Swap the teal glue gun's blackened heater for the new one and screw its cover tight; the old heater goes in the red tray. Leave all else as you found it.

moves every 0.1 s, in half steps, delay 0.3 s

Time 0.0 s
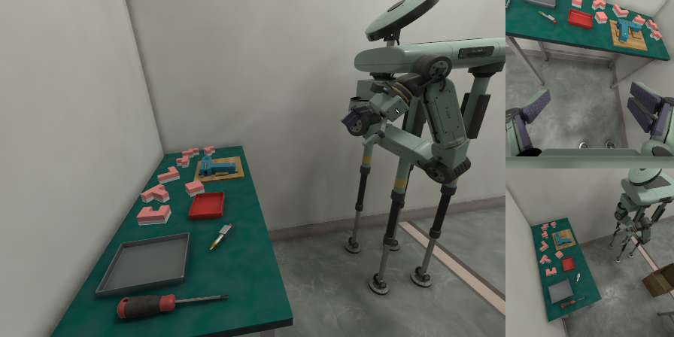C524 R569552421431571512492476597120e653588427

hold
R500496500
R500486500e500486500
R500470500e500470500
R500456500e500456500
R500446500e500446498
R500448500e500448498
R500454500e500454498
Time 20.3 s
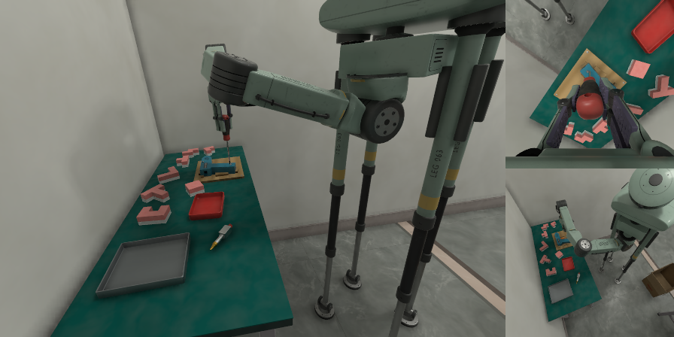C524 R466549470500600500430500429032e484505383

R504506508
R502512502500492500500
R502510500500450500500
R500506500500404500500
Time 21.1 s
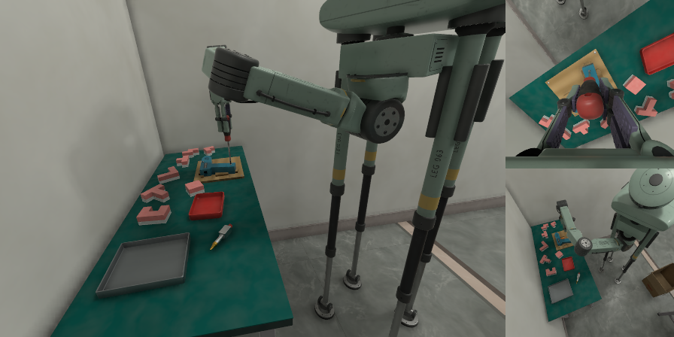C524 R467550472500600500467500406032e485503384

R500504500500376500500e498502500
R500504500500374500500
R500504500500374500500e498504504
R498504500500376500500
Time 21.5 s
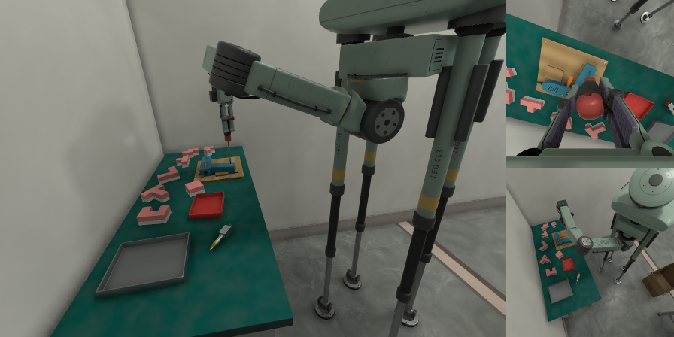C524 R467550472500600500553500415032e486500384

R498504500500372500500e496508504
R498504500500372500500e498504502
R498504500500376500500e498502502
R498504500500372500500e500502500
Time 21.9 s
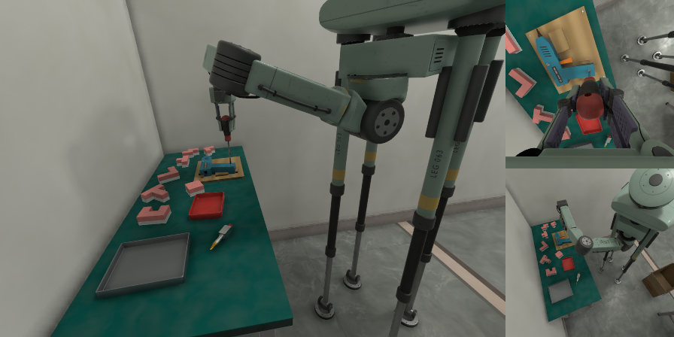C524 R467550472500600500600500501032e486500384

R498504500500374500500
R498504500500374500500e498504500
R498504498500376500500
R498504498500372500500e496508500
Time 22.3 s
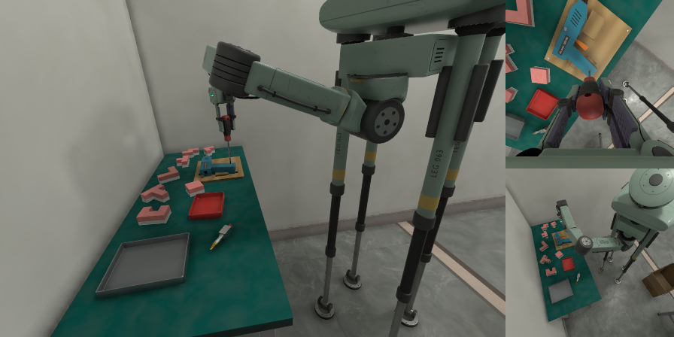C524 R466550472500600500562500579032e486499385

R498504498500374500500e500502500
R498504498498374500500e498504502
R498504498498374500500e500500500
R500504498498380500500
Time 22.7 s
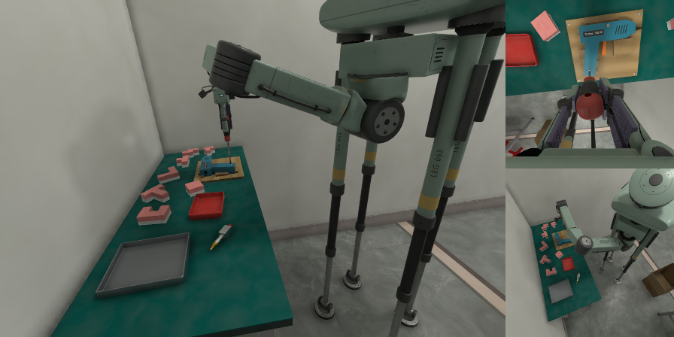C524 R466550472500600500478500597032e486500384

R500496498498422500500
R500490498498476500500
R500490500498544500500
R502494502500596500500
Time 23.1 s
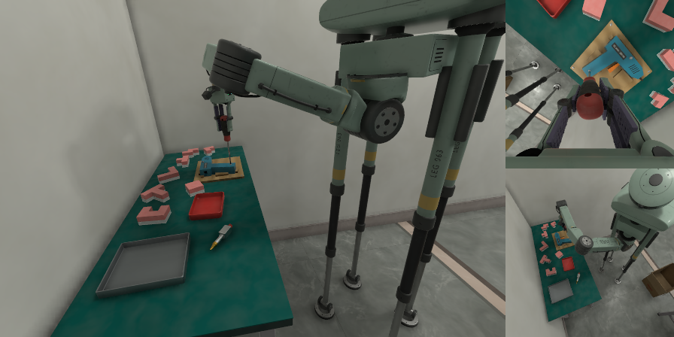C524 R466550472500600500416500554032e486498384

R500500502500622500500
R500500500500626500500
R500500500500624500500
R502500502500626500500
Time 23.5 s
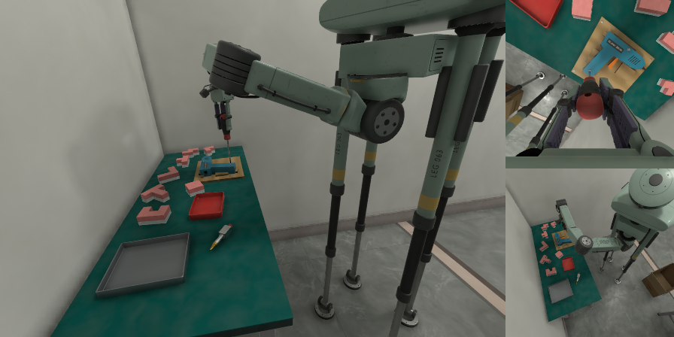C524 R466549472500600500446500584032e486500385

R502500502500624500500
R502500502500626500500
R500500500500624500500e496512502
R502500500500624500500e502496498
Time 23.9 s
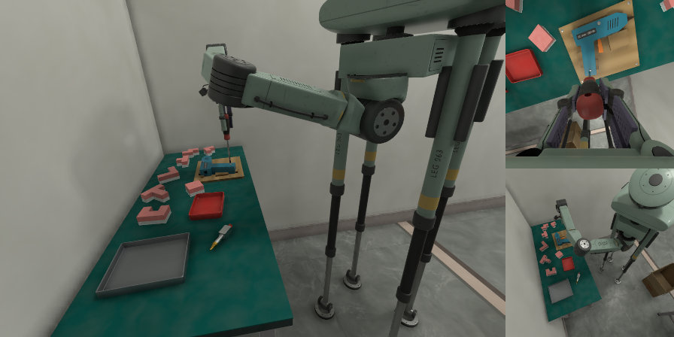C524 R466549472500600500532500595032e483506385

R502498498500624500500
R502498498500626500500e500500498
R500500498500626500500e500498498
R500500498500624500500
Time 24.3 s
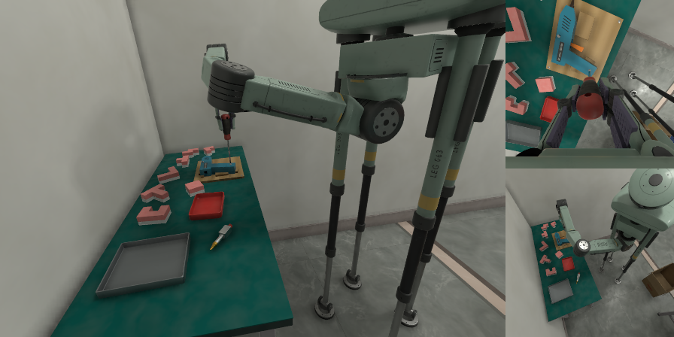C524 R467549472500600500594500534032e482508386

R500500500500624500500e502494498
R500500500500626500500
R500498498500624500500e500502498
R500500498500626498500e502496498
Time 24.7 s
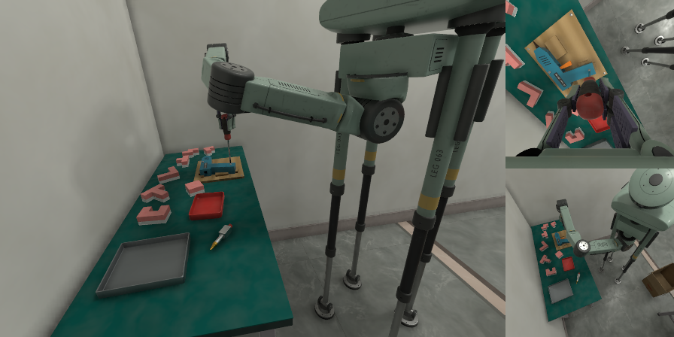C524 R467549472500600500585500447032e482509385

R498500498498626500500
R498500500500624500500e498504502
R500500500500622500500e502494498
R498500498500618500500
